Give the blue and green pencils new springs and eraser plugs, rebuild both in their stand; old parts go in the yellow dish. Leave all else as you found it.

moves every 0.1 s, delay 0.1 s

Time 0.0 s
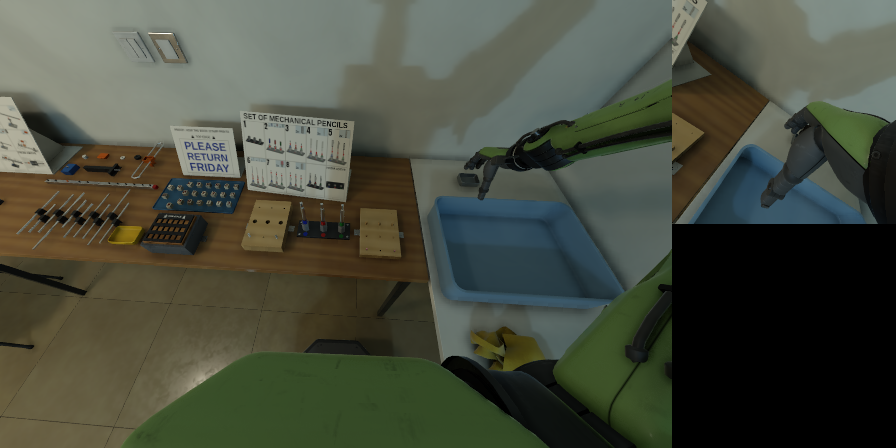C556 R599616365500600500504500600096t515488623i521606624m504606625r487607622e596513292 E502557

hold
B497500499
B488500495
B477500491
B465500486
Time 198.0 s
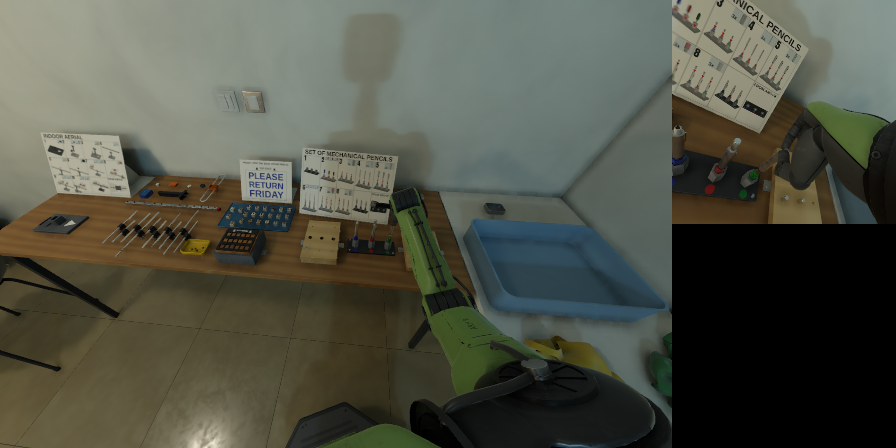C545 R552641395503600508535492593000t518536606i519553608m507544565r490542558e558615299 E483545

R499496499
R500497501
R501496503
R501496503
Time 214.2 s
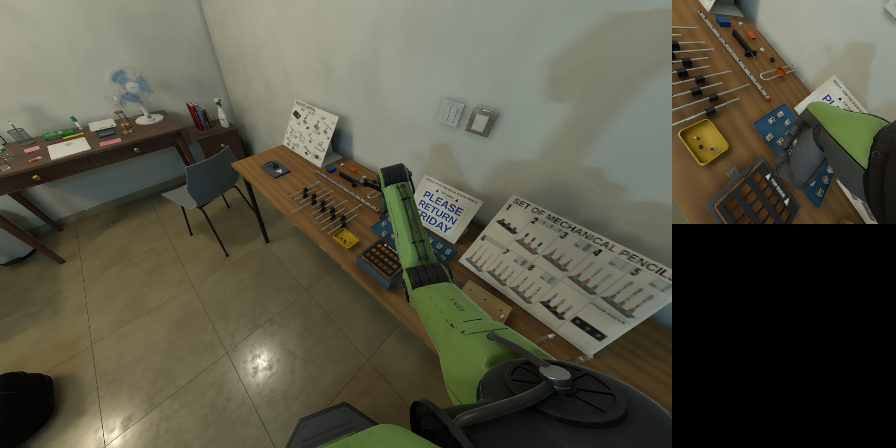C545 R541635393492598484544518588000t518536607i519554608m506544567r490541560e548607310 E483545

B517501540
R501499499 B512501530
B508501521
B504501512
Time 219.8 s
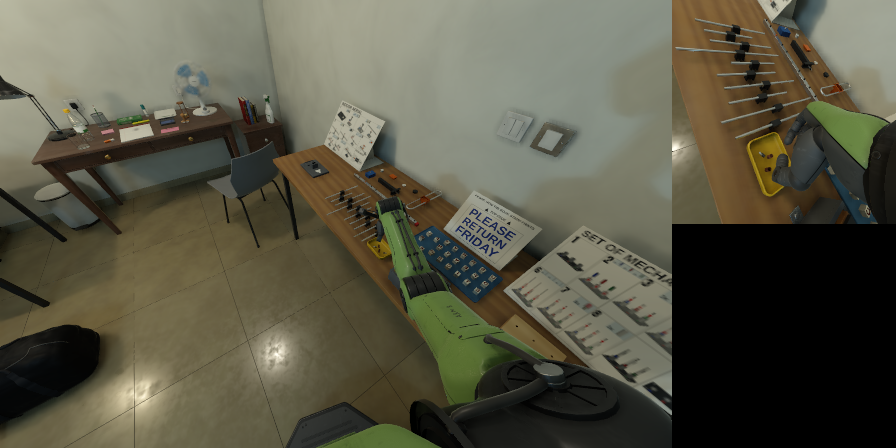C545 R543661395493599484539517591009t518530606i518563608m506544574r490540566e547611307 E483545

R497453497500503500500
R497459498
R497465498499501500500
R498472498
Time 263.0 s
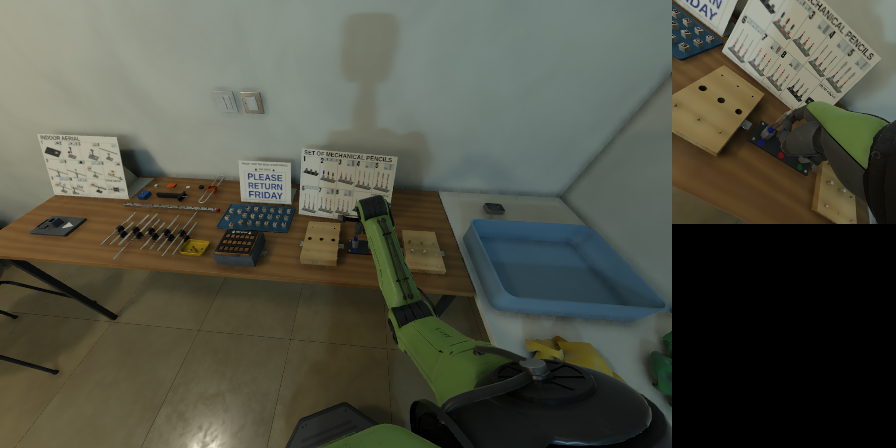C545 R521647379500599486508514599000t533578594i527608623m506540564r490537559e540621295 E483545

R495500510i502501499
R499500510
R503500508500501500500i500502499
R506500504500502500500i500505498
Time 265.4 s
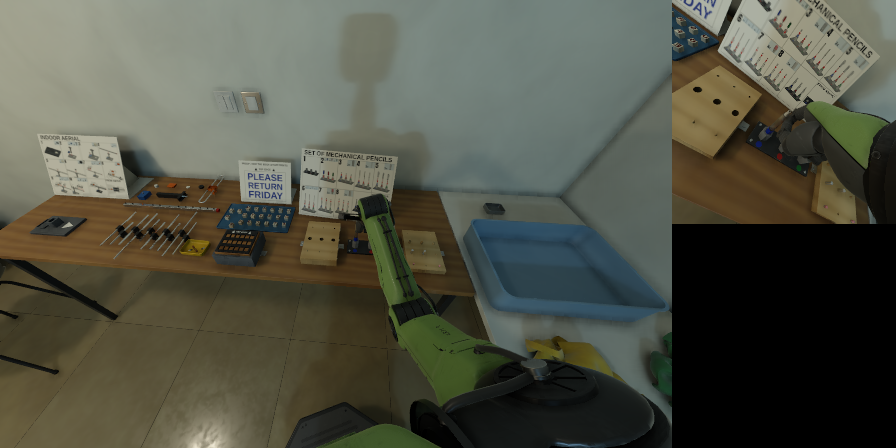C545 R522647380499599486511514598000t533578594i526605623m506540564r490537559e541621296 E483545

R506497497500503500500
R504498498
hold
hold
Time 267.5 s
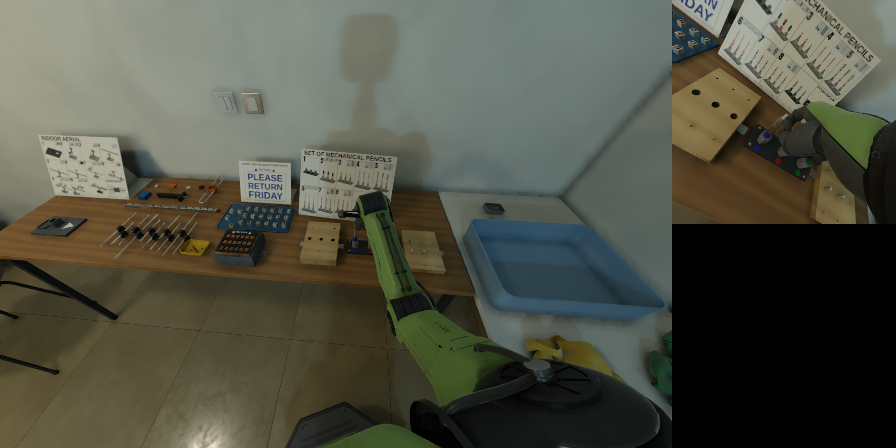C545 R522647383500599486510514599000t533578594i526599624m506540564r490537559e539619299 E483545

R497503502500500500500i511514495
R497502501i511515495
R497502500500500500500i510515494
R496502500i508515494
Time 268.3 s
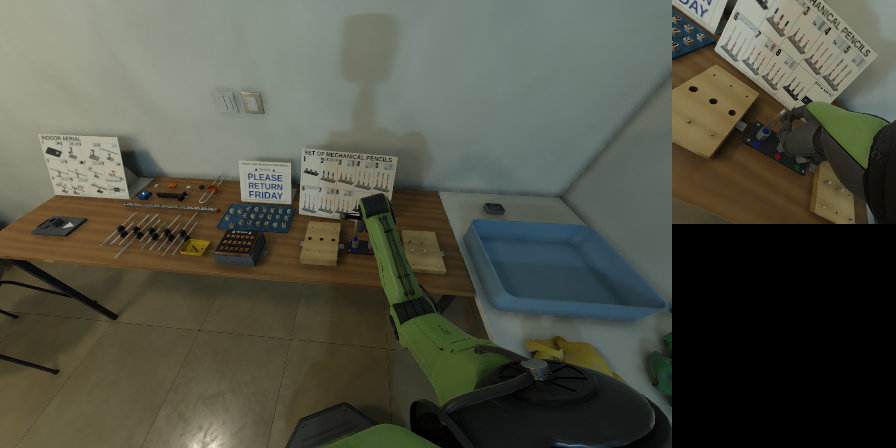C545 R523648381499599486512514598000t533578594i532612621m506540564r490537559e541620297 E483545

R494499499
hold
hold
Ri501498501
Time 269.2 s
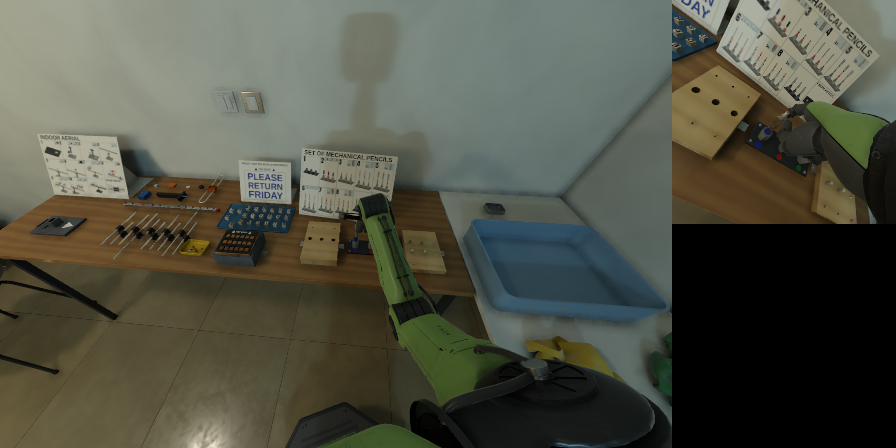C545 R522648380499599486512514598000t533578594i533620616m506540564r490537559e541620296 E483545

R505496497500503500500i498490504
R505496497i498491504
R503498499500501500500i498497501
Ri499501500
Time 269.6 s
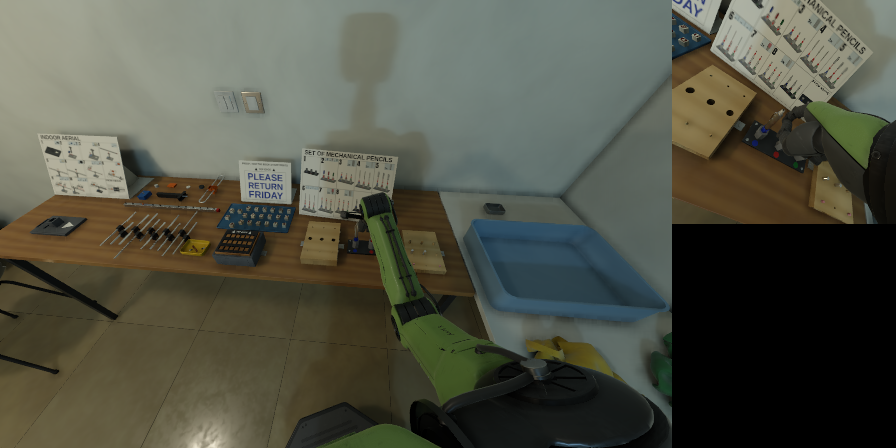C545 R525646380499599486515514598000t533578594i530609621m506540564r490537559e542620296 E483545

hold
hold
R497502500500498500500
R493504500500497500500
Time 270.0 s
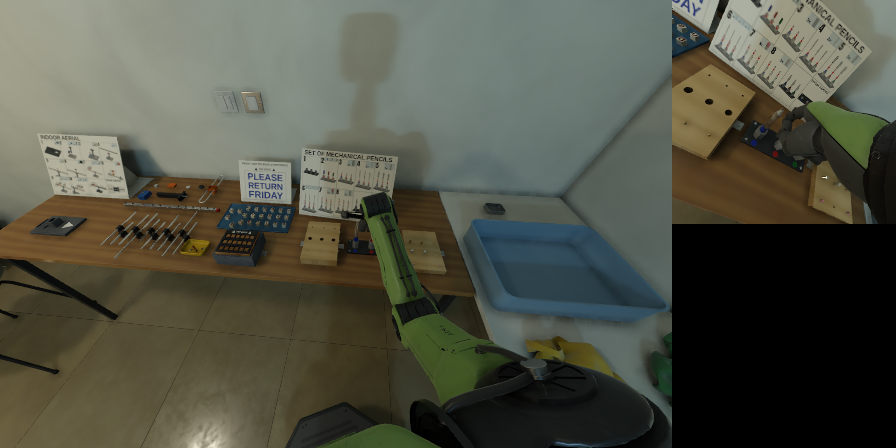C545 R525646379499599486515514598000t533578594i529610621m506540564r490537559e542620296 E483545

R492503498500496500500
R493501496500497500500
R493500496500497500500
R491500499500496500500
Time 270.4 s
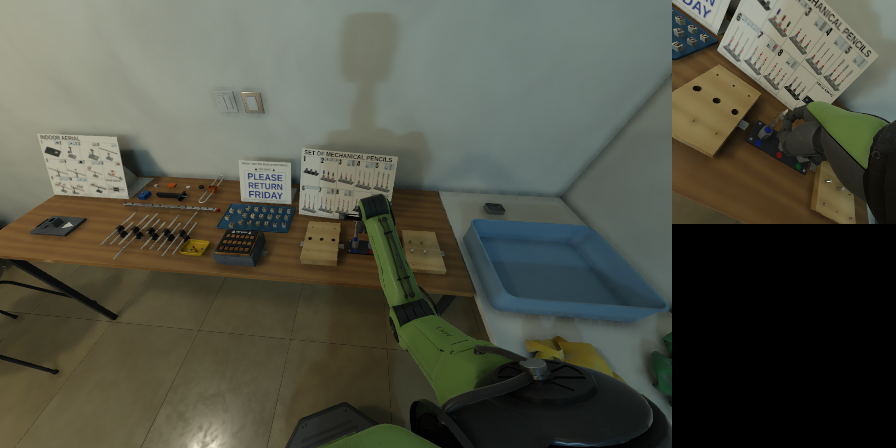C545 R522647379500599486511514598000t533578594i527610621m506540564r490537559e541621295 E483545

R490500502500496500500
R491500506500497500500
R494500508500498500500i502503499
R497500510
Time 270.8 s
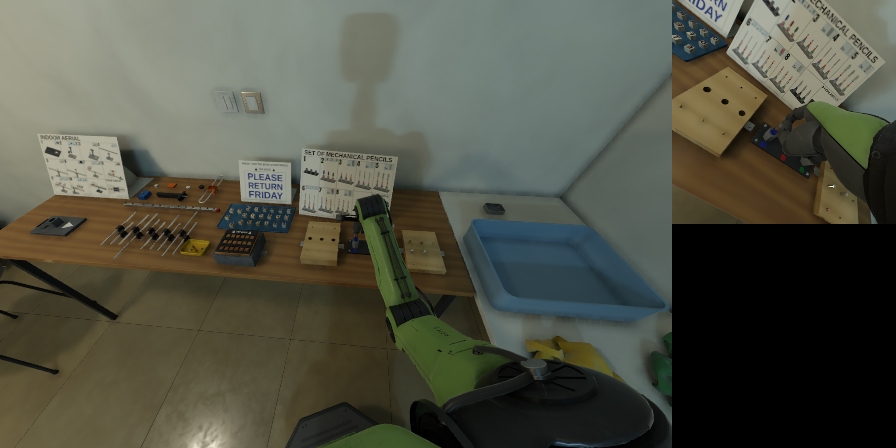C545 R520647379500599486506514599000t533578594i528606623m506540564r490537559e539621296 E483545

R501500509i501504499
R504500507500501500500
R505500504500502500500i499500500
R505500501501502500500i499500500
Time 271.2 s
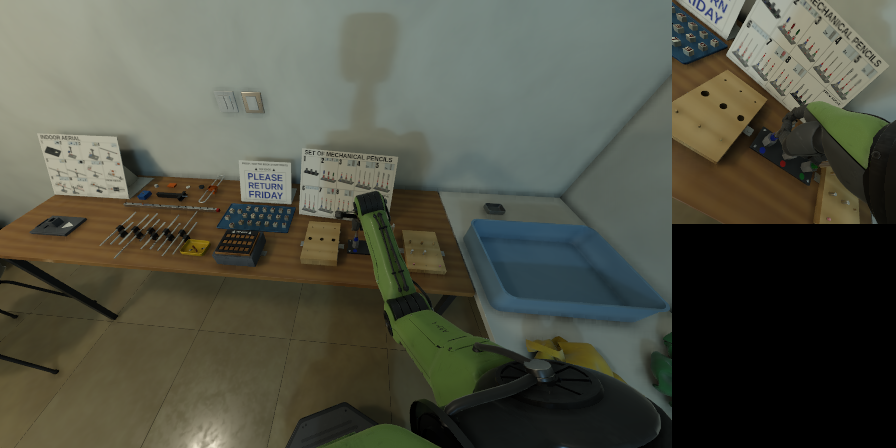C545 R519648383500599485506514599000t533578594i530612621m506540564r490537559e538619298 E483545

R505500499501502500500
R505500498500502500500i498499500
R504500498499502500500
R504501497500502500500i497497501
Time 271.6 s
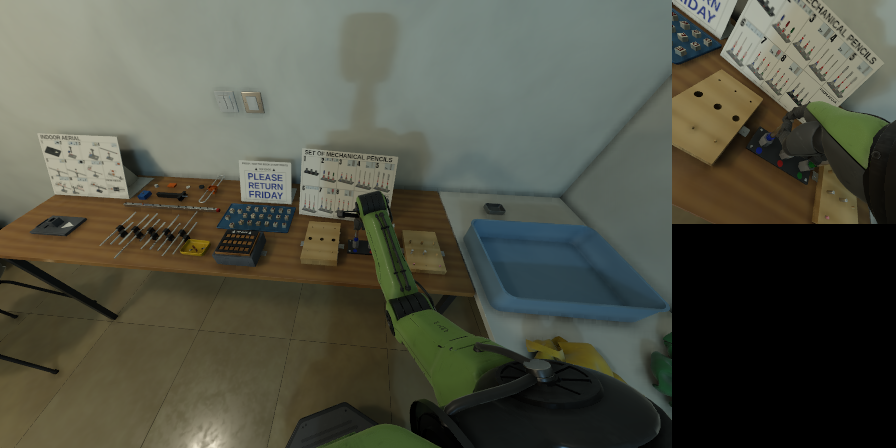C545 R521647383500599486509514599000t533578594i531613620m506540564r490537559e539619298 E483545

R504501496i497495502
R504500495i496495502
R503500494499501500500i496494502
R503501494
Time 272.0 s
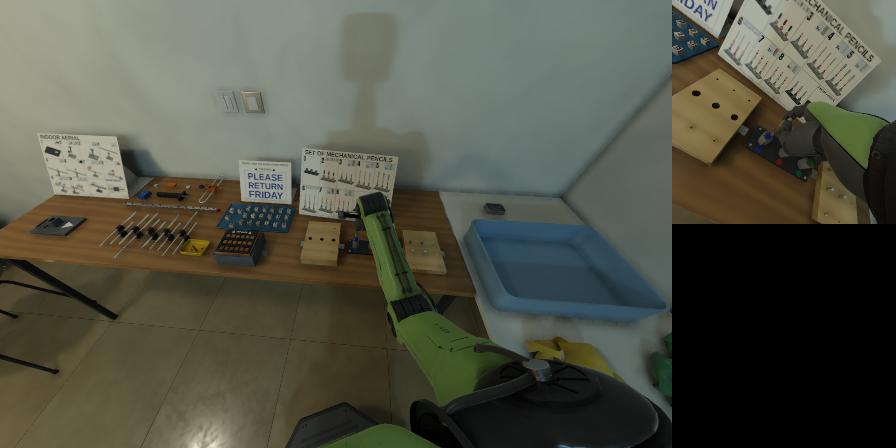C545 R522647382500599487510513599000t533578594i531614619m506540564r490537559e540619297 E483545

R502501493i495493503
R502500493
Ri495490504
Ri495488505
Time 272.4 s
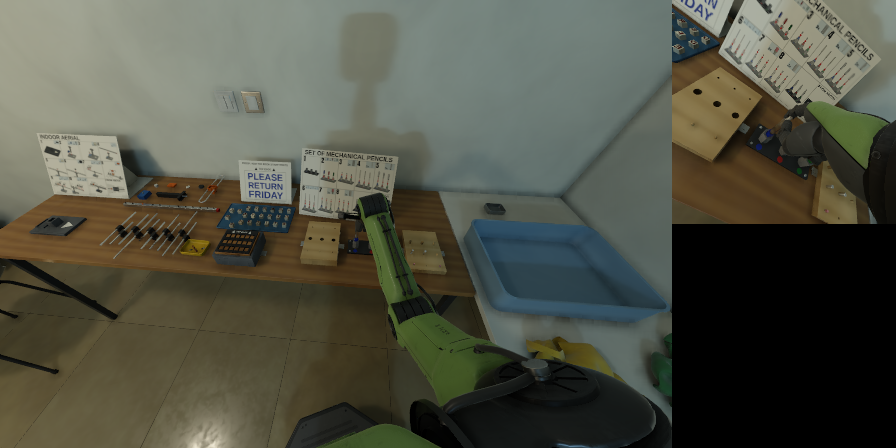C545 R522647380500599486510514599000t533578594i530618617m506540564r490537559e540620296 E483545

R502501496i495487505
Ri495486506
Ri495485506
Ri496484506
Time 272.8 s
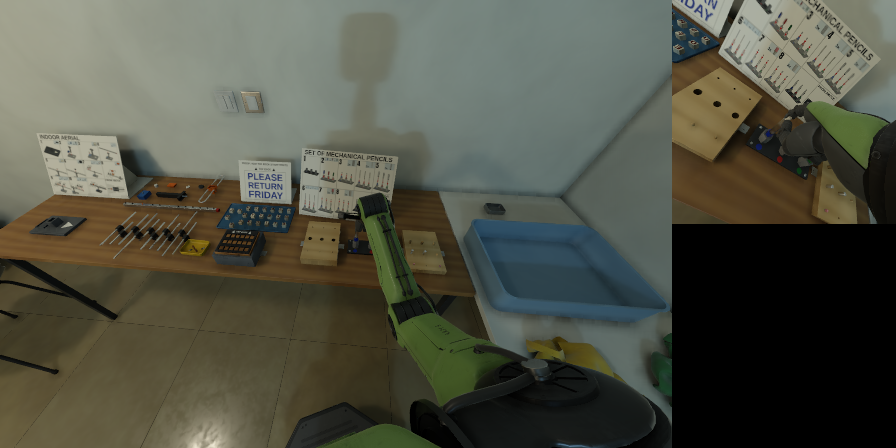C545 R522647380499599486510514599000t533578594i529618618m506540564r490537559e540620296 E483545

R502501499i496483506
R503500505499501500500i496482507
R505499509499502500500i496482506
R506498508i496482506
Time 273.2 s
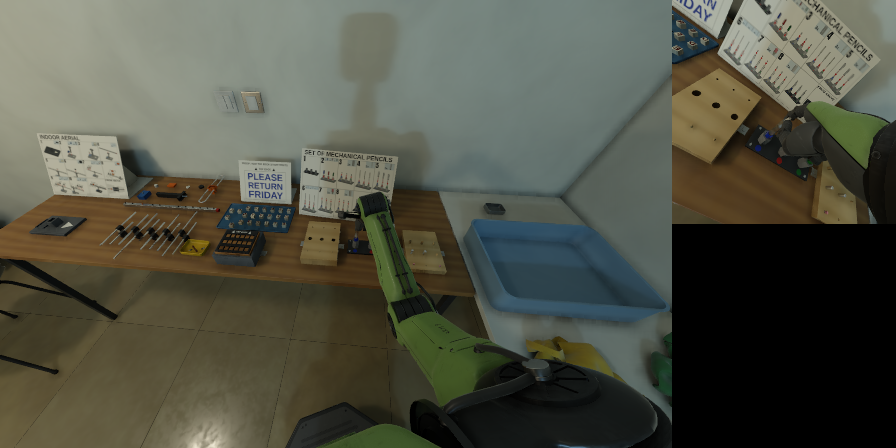C545 R522647382499599487510513599000t533578594i528613620m506540564r490537559e540619298 E483545

R505498505499502500500i498485504
Ri502501500
Ri504511497
Ri504514496
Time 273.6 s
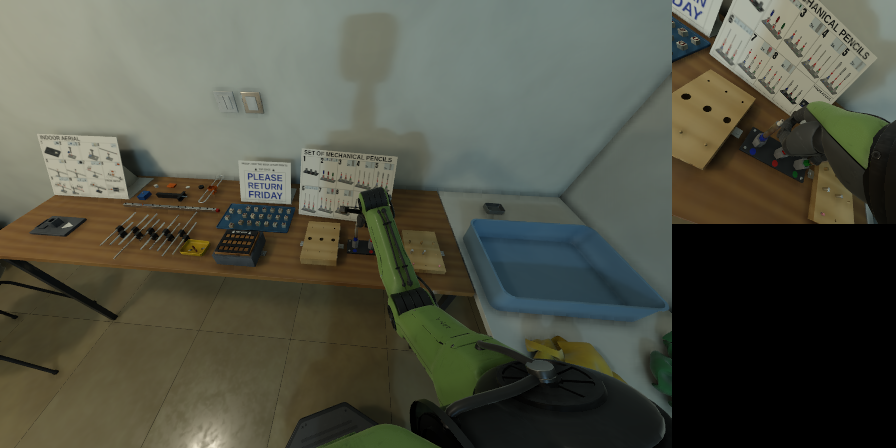C545 R523646385499599486513514598000t533578594i525596625m506540564r490537559e540617300 E483545

hold
R500496500
R500489500
R501479500501501500500
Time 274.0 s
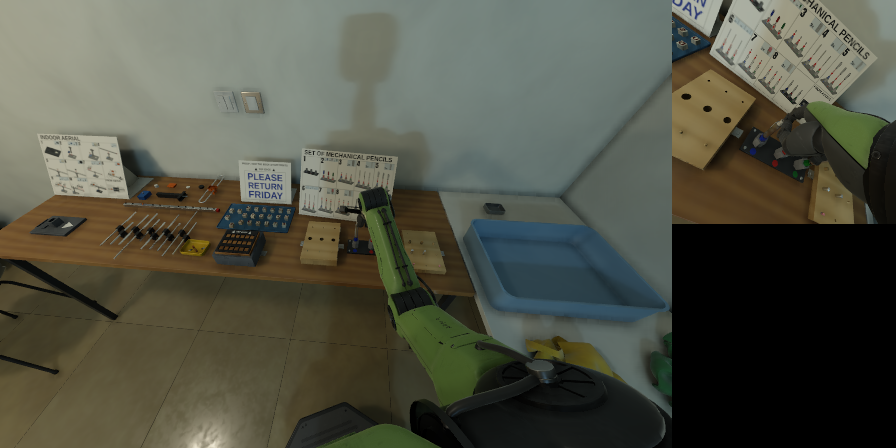C545 R523646385499599486513514598000t533578594i529609622m506540564r490537559e540617300 E483545

R504469499500503500500
R511469498500506500500
R523482496500512500500
R533495494500516500500
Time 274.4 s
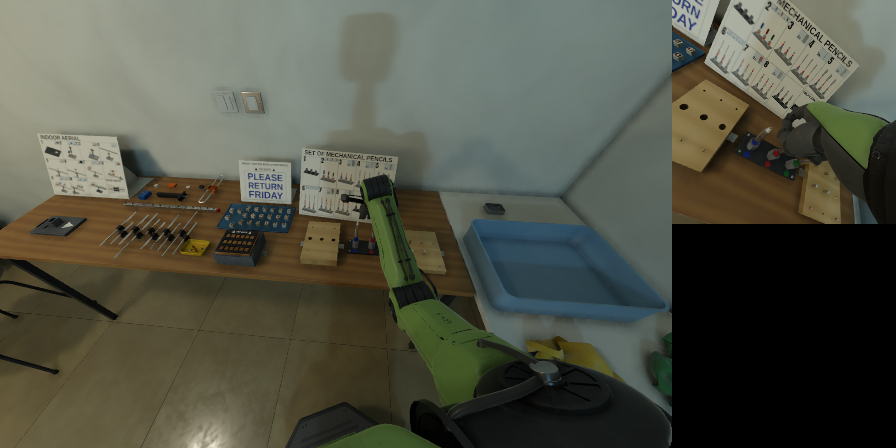C545 R526635385499599486518514597000t533578594i529609622m506540564r490537559e541615303 E483545

R536500494499518500500
R533505495500516500500
R526514497500512500500
R517522498500508500500
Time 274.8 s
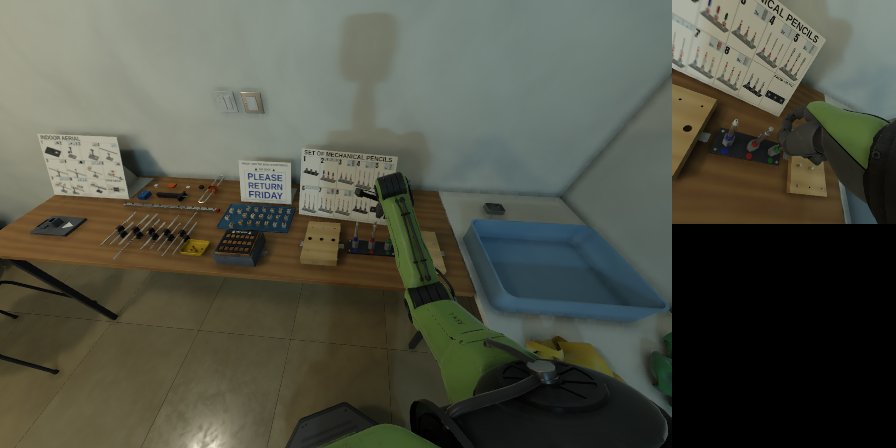C545 R539634382495599487540514590000t533578594i529609622m506540564r490537559e550615302 E483545

R509526498500503500500
R504524499
R501518499500499500500
R500510500500499500500
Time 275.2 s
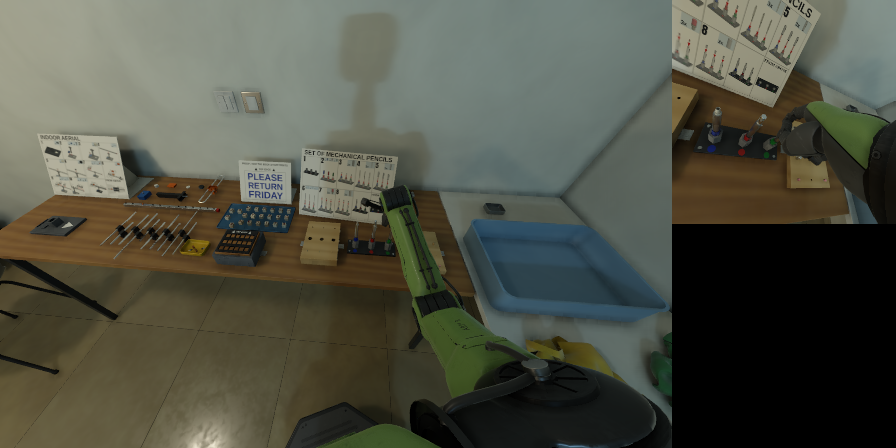C545 R544644382494599487546514588000t533578594i529609622m506540564r490537559e553617298 E483545

hold
hold
hold
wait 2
R502500498500501500500
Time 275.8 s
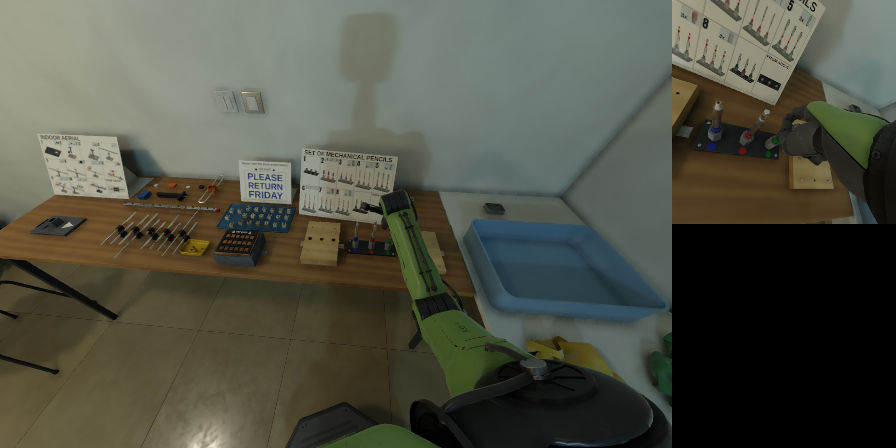C545 R544647382494599487545514588000t533578594i529609622m506540564r490537559e553618298 E483545

R505501497500503500500
R507501499500504500500
R509500501500504500500
R509499499500505500500
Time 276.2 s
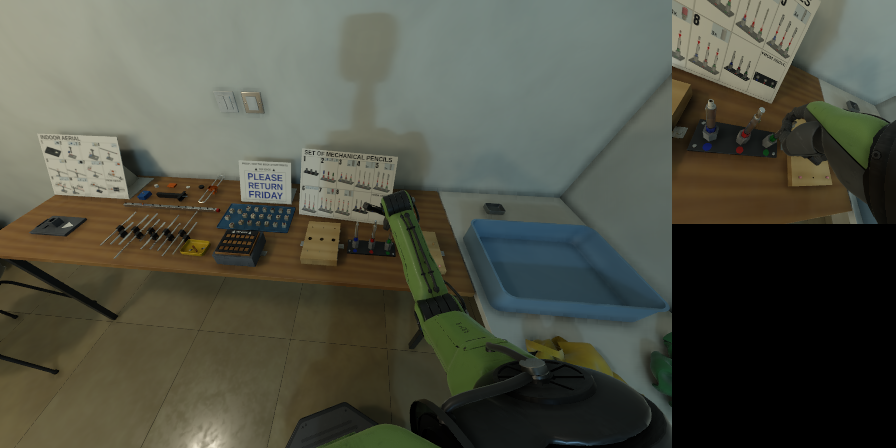C545 R546647381494599488549514586000t533578594i530609622m506540564r490537559e554618297 E483545

R508500495500505500500
R505500491i498499500
R501500489500502500500
R497500490
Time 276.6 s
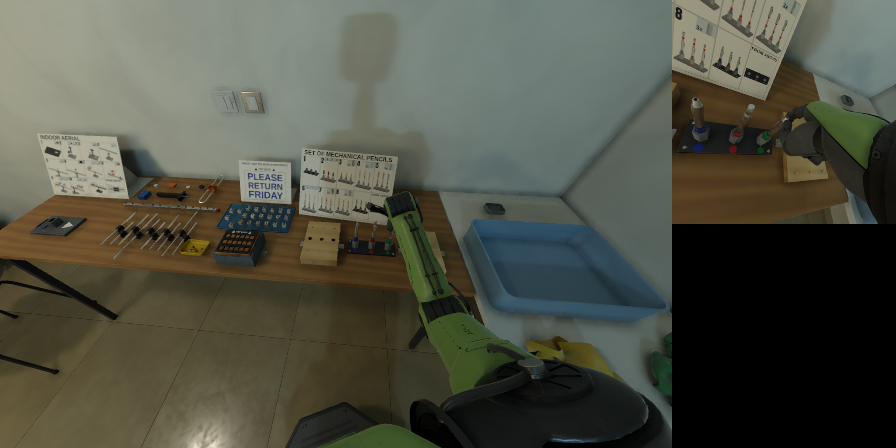C545 R549647379493599488554514583000t533578594i529612620m506540564r490537559e556618296 E483545

R494500491500499500500i500497501
R492499495500496500500
R491500499500495500500i501498501
R491500504500495500500i502498501
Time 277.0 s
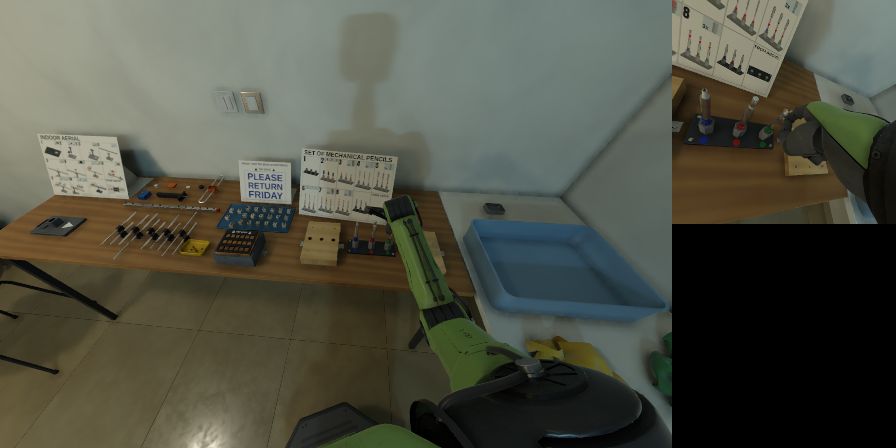C545 R547647376494599488552514584000t533578594i526609621m506540564r490537559e557620294 E483545

R492500507500496500500
R496500510499497500500i502501500
R500500511i502503499
R505500510500501500500i501504499
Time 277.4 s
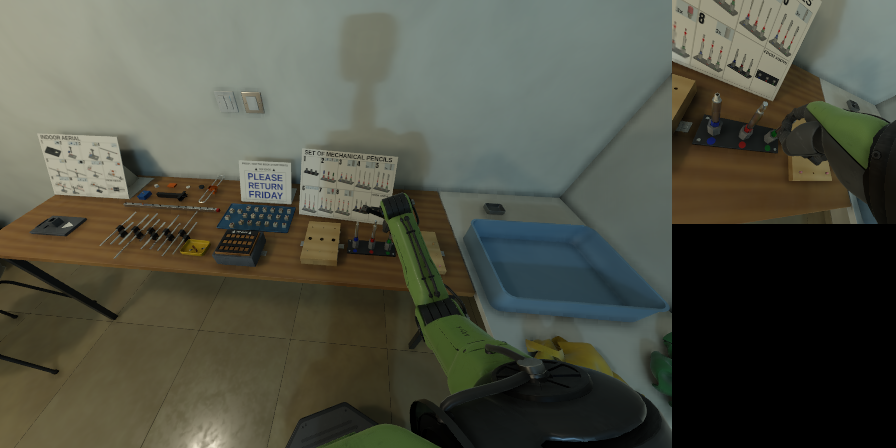C545 R545647379494599487547514587000t533578594i529606623m506540564r490537559e555619295 E483545

R508501507501503500500
R509500502501504500500i500503499
R508500498500504500500i499502499
R506500494500504500500i499502499
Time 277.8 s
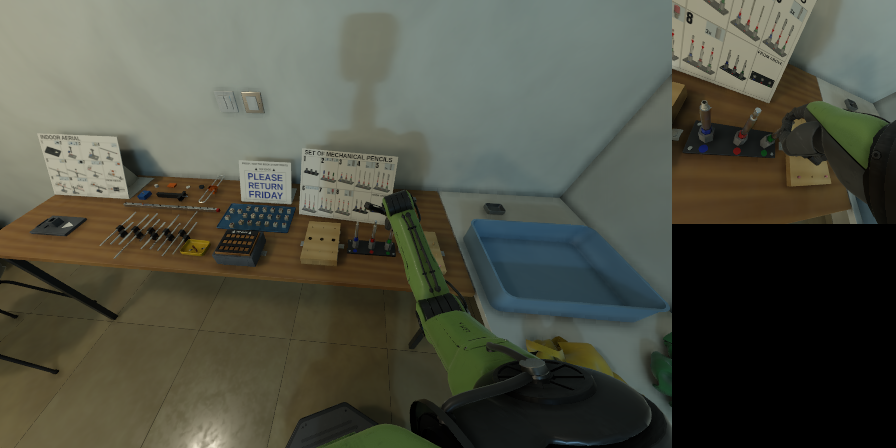C545 R547647381494599488551514585000t533578594i531611621m506540564r490537559e555618297 E483545

R504500491500504500500i498500500
R500500489
R497500489500500500500i498497501
R493500492500497500500i499496502
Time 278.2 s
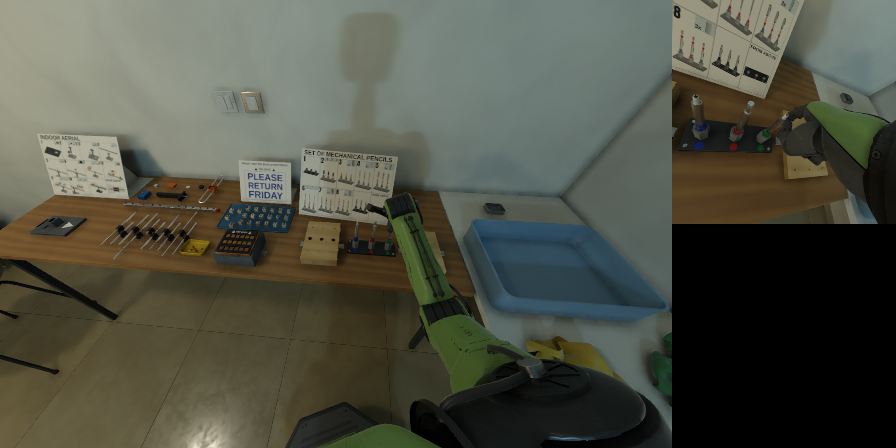C545 R548647378493599488554514583000t533578594i528614620m506540564r490537559e557619295 E483545

R491500495500496500500i500495502
R491500500500495500500
R491500505500495500500
R494500510500496500500i503499500
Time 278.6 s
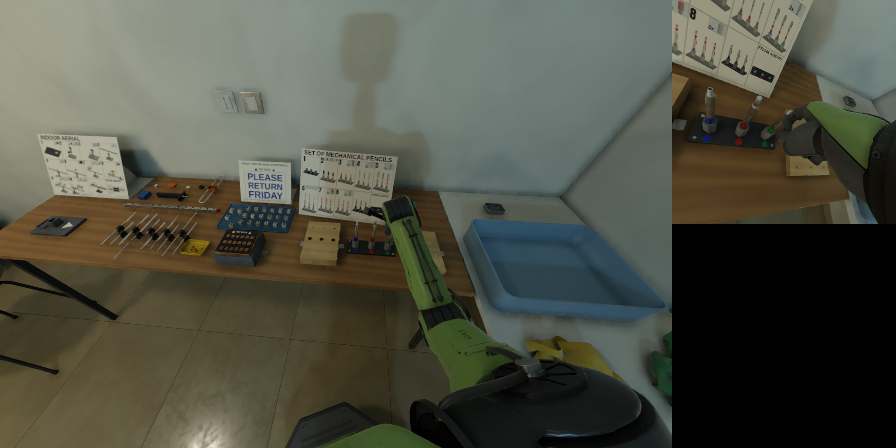C545 R546647376494599488550514586000t533578594i527608622m506540564r490537559e556620293 E483545

R498500511i502501499
R502500511i502503499
R505500509500501500500i501504499
R508500505500503500500
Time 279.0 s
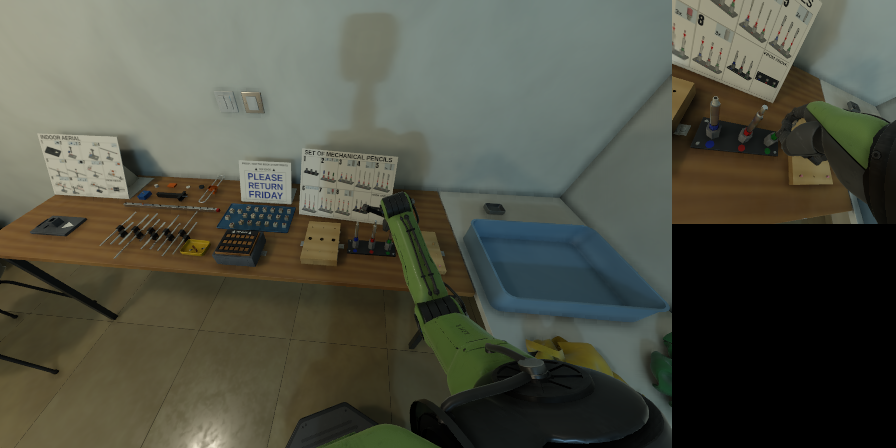C545 R545647381494599488548514587000t533578594i529607622m506540564r490537559e554619296 E483545

R509500501500505500500i500503499
R508500496500505500500
R506500492500504500500i498501499
R502500490
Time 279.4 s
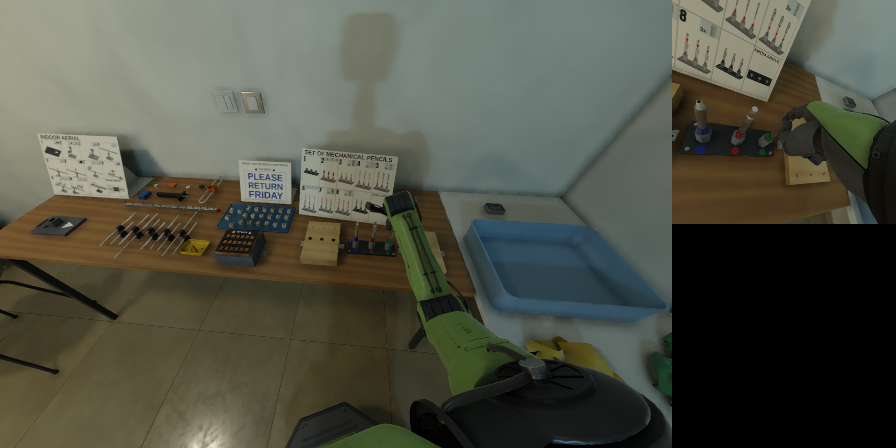C545 R548647380493599488553514584000t533578594i531612620m506540564r490537559e556618297 E483545

R499500489i498497501
R495500490500499500500i499497501
R493500493500497500500
R491500497500496500500i501497501
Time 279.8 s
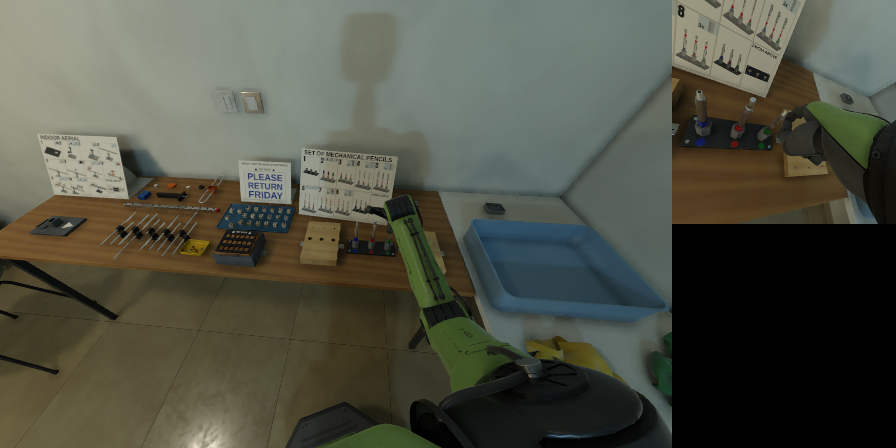C545 R548647377493599488553514584000t533578594i527612620m506540564r490537559e557619294 E483545

R490500502500495500500i502497501
R492500507500496500500i502497501
R494501511500497500500i503500501
R499500510
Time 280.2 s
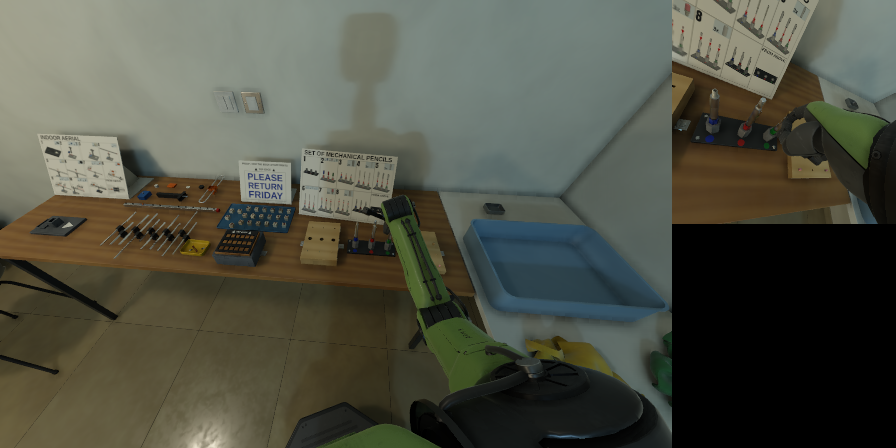C545 R545647378494599488548514586000t533578594i527606622m506540564r490537559e556620294 E483545

R502500508i502504499
R505500505500501500500
R505500503500502500500
R505500501500503500500i499503499
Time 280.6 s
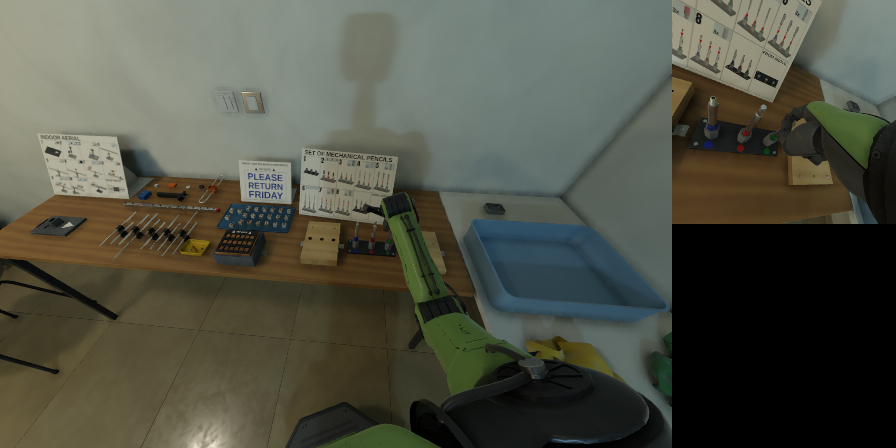C545 R546648380494599488548514586000t533578594i531608622m506540564r490537559e555619296 E483545

R505500500
R505500499500502500500i497502499
R505500498500502500500i497502499
R504500496499503500500i496501500
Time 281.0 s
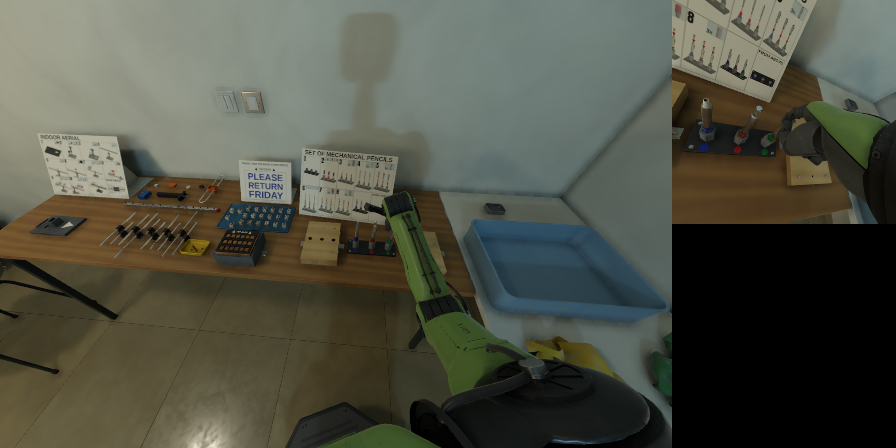C545 R547648381494599488550514585000t533578594i531610621m506540564r490537559e555618296 E483545

R504500495
R504500494500502500500i495499501
R504500494
R503500493i494496501
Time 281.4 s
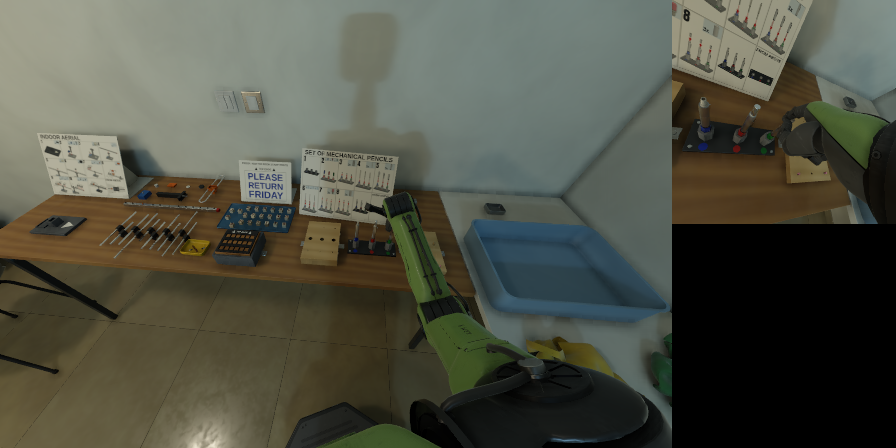C545 R548647380493599488552514585000t533578594i532614620m506540564r490537559e556618296 E483545

R503501492i493495502
Ri492493502
R503500495i492494502
Ri491493503
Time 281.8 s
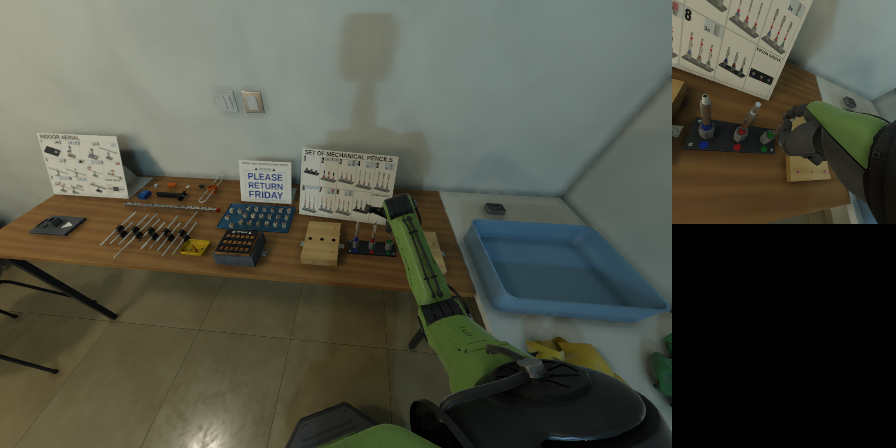C545 R547648379494599488551514585000t533578594i532615618m506540564r490537559e556619294 E483545

hold
Ri490492504
Ri490491504
R503499499499501500500i490490504
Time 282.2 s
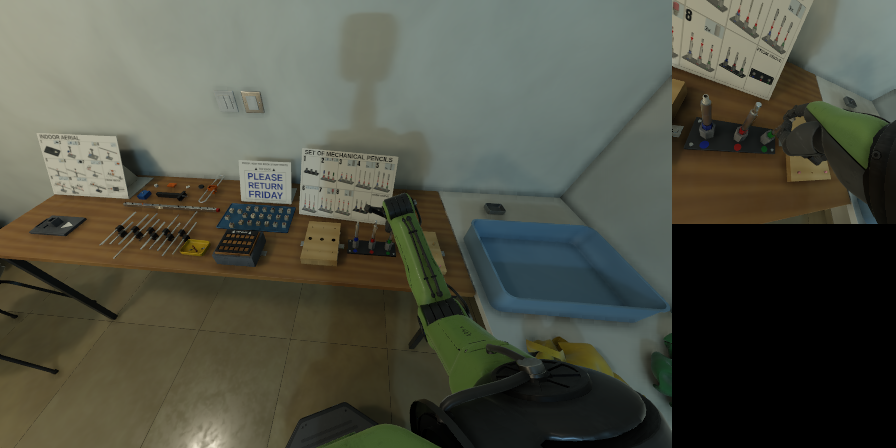C545 R547648379494599488551514585000t533578594i531616618m506540564r490537559e556619295 E483545

R500499506499499500500i490489504
R498498510500498500500i491488504
R499496509500498500500i494488504
R500496506i496490503
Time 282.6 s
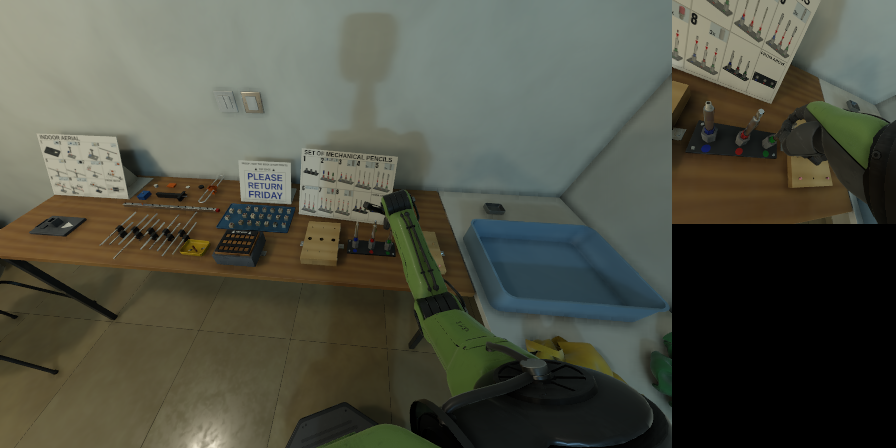C545 R546647382494599487548514586000t533578594i523608622m506540564r490537559e554617298 E483545

R500497503i498493502
Ri500495501
Ri501496501
Ri502497501
R500495499i502499501
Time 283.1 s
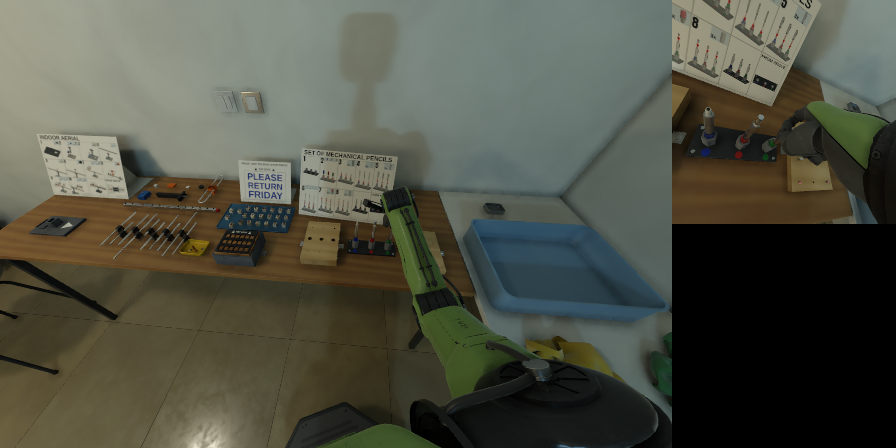C545 R546646384494599487548515586000t533578594i522602624m506540564r490537559e553616299 E483545

R500488499i502500501
R500480499i502503499
R500475499500501500500i505506498
R500475500i504507497
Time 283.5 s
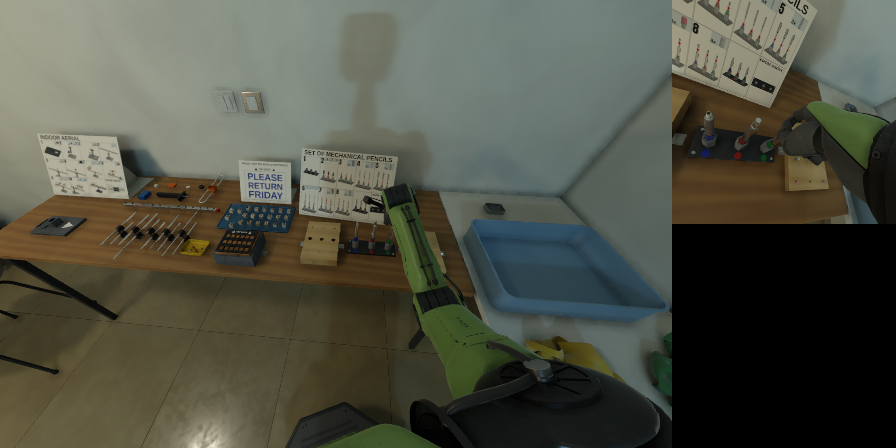C545 R546642384494599487548514586000t533578594i524602624m506540564r490537559e554615301 E483545

R499479501500501500500
R499486500i501503499
R500493500
hold
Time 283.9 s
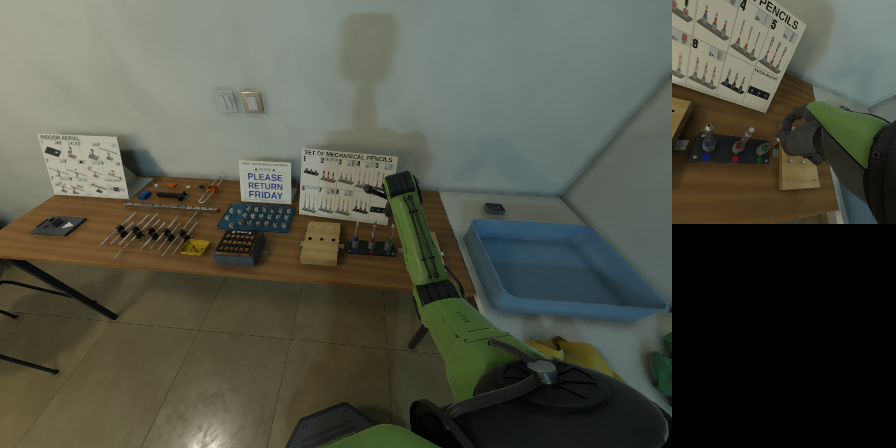C545 R546633384494599488550514586000t533578594i528609621m506540564r490537559e554613303 E483545

hold
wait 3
Rt500494508i498499500
Rt497473524i494498502m500501503r500501501
Rt490436532i490497502m500502507r500501504
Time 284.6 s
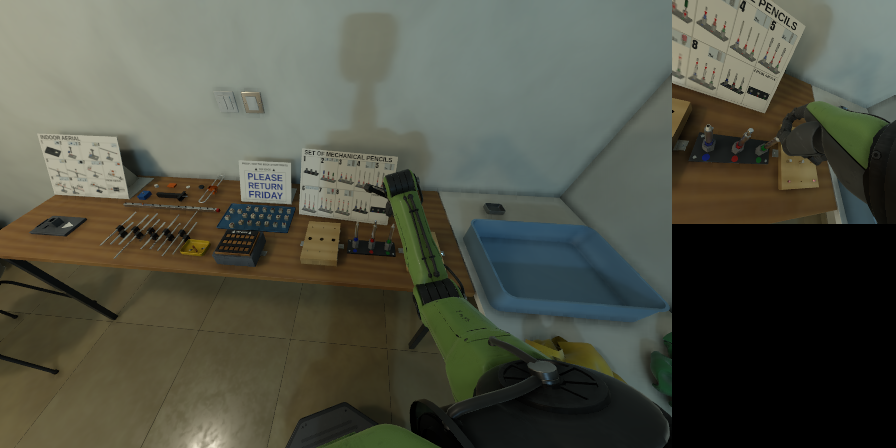C545 R546633384494599487550514586000t533577595i528610622m506540564r490537559e554613304 E483545

Rt486424523i489496502m501502507
Rt485435507m501501505r500501505
Rt490462496m500502504r500502504
Rm500502503
